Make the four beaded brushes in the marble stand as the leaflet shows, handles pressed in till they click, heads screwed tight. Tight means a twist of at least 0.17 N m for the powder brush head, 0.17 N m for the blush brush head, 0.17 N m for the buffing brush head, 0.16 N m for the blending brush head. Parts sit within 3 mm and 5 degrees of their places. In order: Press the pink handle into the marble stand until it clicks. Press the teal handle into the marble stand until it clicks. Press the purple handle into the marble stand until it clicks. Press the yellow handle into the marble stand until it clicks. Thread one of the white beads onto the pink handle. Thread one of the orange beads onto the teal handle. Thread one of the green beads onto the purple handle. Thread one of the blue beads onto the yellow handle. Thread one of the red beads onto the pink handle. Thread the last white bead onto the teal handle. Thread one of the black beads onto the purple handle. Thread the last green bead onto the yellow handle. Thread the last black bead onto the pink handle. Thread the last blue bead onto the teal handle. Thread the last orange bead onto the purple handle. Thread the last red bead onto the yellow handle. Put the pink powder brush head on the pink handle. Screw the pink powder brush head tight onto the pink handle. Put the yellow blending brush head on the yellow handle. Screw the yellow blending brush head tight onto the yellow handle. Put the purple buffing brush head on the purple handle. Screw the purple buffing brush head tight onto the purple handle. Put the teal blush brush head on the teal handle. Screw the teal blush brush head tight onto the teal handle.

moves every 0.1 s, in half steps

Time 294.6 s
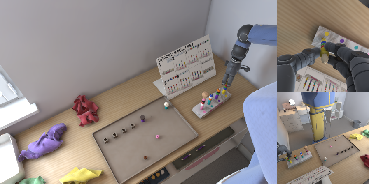C552 R625777482500600501447500415005t500485676i515512677m485513677e698647413

R496494494499594502500
R496494494499594502500
R495494496499594502500
R495494496497594501500
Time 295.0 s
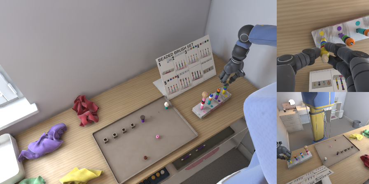C552 R625777481500600500402500479005t500485676i515512677m485513677e698647413

R495494496498594499500
R495494496500594500500
R495494497499594502500
R495494497499594502500e497498505
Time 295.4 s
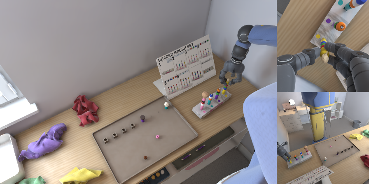C552 R625777481500600500412500547005t500485676i515512677m485513677e698647413

R495494497500594500500
R494494499500598500500
R495494497499598502500
R496494498501594503500
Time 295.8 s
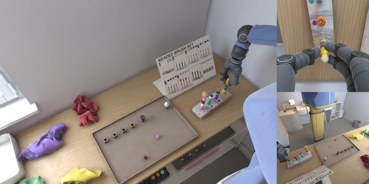C552 R624777480500600500455500589005t500485676i515512677m485513677e698647413

R496494500502594501500
R496494500500594500500
R496494500499592502500
R497492501500562500500t500518491i500487494m500488495
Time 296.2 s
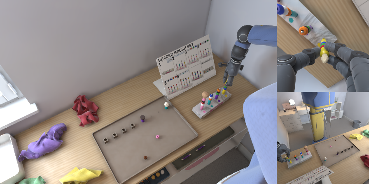C552 R624777480500600500532500595005t500485676i515512677m485514677e698647413

R500492500500524500500t500506497i500498498m500498499
R500490500t500495501i500507501m500506501
R500490500502498501500t500493501i500509501m500508501
R501490498502468501500t500493501i500509501m500508501
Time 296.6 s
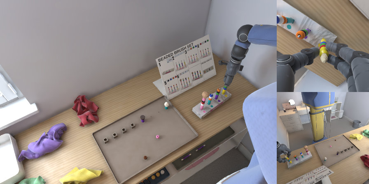C552 R624776481500600500541500591015t500480676i515517678m485518677e698647413

R502494496500430500500i500505501m500504501
R502496496501412498500t500499500i500501500m500501500
R501498498503408499500
R499498497502406501500m500499500
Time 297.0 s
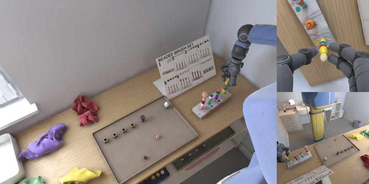C552 R624776481500600500482500598023t500477677i515522678m485522678e698647413

R499496497500408500500
R501494498501408498500
R501496498501406498500
R501496498500406500500
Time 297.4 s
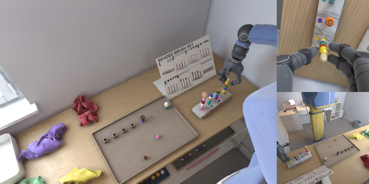C552 R624776481500600500423500563022t500477677i515522678m485521678e698647413

R501496498502408501500e497496505
R501496498503408499500
R500496500503408499500
R499498497500406500500
